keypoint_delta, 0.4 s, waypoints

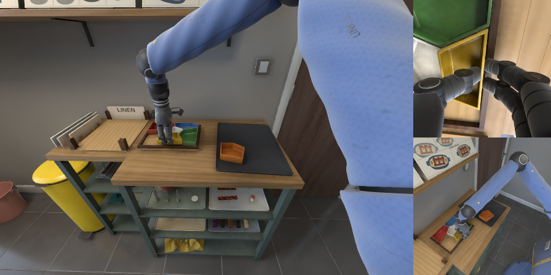R -184 416 603, 1 100 5, 0 5 -100, 0, tips 0 -11 176, 15 10 177, -15 9 178. Base. Head -11 34. Camera 478, 0 56 83, 100 0 0

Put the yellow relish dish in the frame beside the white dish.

R501515500501499500501499500t500524487i500482492m500480491 B500500500
